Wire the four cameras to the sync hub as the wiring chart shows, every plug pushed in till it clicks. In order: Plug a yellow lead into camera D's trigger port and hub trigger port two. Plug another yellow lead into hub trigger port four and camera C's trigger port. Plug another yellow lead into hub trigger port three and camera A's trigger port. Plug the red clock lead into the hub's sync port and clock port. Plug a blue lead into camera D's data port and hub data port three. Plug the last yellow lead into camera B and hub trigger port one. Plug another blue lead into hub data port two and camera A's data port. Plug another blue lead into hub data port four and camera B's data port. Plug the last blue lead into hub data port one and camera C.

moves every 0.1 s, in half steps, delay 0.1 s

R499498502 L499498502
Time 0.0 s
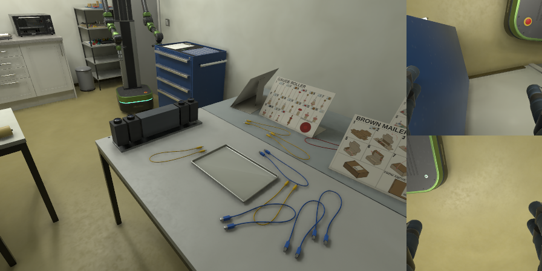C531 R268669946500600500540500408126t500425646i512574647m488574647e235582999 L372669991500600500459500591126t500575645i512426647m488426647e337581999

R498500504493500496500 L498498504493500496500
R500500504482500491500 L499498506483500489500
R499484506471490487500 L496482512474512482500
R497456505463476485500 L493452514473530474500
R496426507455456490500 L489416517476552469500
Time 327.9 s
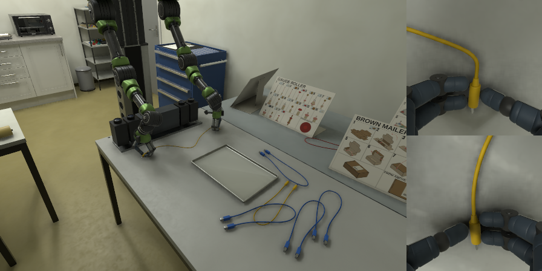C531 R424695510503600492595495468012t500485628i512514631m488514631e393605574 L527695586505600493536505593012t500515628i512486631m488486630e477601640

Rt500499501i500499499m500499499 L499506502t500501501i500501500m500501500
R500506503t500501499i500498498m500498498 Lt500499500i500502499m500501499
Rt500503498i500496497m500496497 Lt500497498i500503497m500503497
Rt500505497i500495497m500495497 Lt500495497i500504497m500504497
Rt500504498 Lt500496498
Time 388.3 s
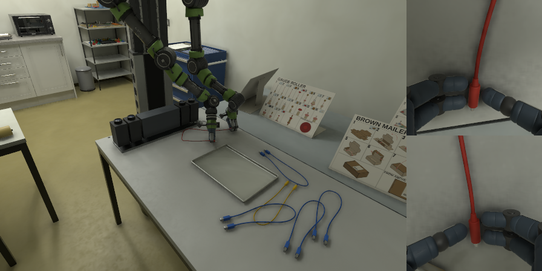C531 R517695548507600504505495600013t500485628i512515631m488515631e452579569 L550695586508600497470505595014t500516629i512485631m488485630e493602623

R494504503503500499500i500495500m500495500 Lt500496501i500505500m500505500
R494504503t500498502i500499500m500499500e505496498 L497506501t500501501i500501500m500500501
Rt500500499i500498498m500498498e507494499 Lt500499500i500502499m500501499
Rt500503498i500497497m500496497 Lt500497498i500503497m500503497
Rt500505497i500495497m500495497 L497506501t500495498i500505497m500505497
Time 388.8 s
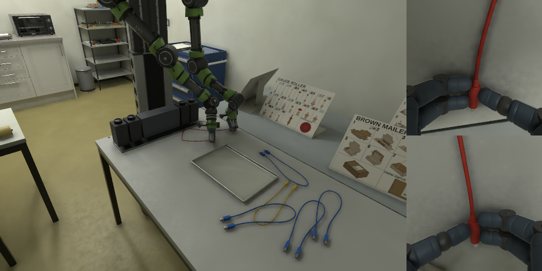C531 R517695548507600505505494600008t500487628i512512631m488512631e455576569 L551695586508600497470505595007t500512628i512488631m488488631e493602623

Ri500496498m500496498
Rt500504499
L497502501
R496498498499500502500 L497498501
R501492498e497504501 L496490503500498500500
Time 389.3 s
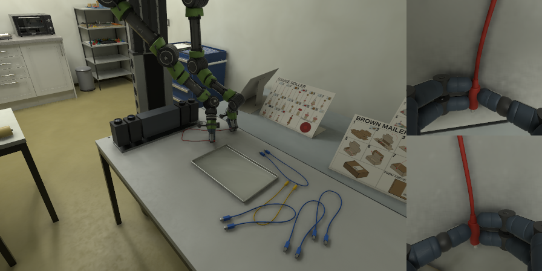C531 R517696548507600505505494600006t500488627i512511630m488511630e455576569 L551695586508600497470505595006t500511627i512489630m488489630e493602623

R502484496496498503500e461536505 L496480503
R501472498 L496468503
R491460500500500500500t500503499i500497499m500497499 L496458500500502500500t500497499i500503499m500503499
R482446500505506496500 L494450499498506499500
R475438496506508492500 L495444497496510498500
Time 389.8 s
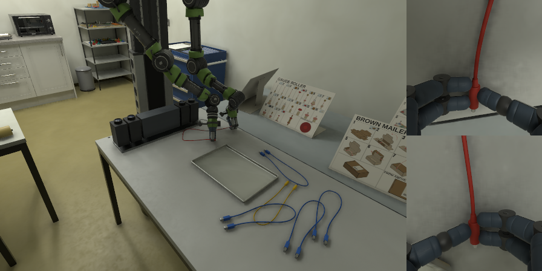C531 R518692547506600504505496600006t500488628i512511630m488511630e445584570 L550691586508600497469505595006t500512628i512489630m488489630e491602624

R467428489508514489500t500505498i500496498m500496498 L495436493495516497500
R450412476510524485500i500495498 L491422486494528495500
R432398462512534481500m500495498 L488410480491540491500
R416388449512542481500 L483400473491552491500t500495497i500505498m500504498
R406384442512548481500 L480394469492558489500
